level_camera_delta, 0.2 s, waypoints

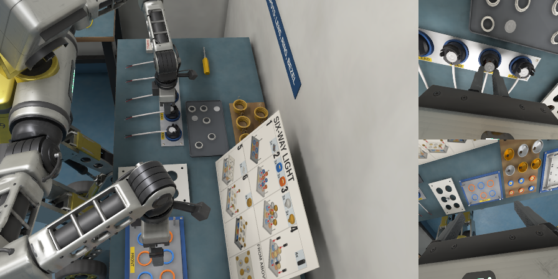R -50 770 287, 0 100 0, 11 0 -99, 110. L -65 1031 818, 0 100 0, 11 0 -99, 20. Base. Camera 1081, 6 83 56, 100 -7 0

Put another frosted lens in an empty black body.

R500500500 L501505500500500500498
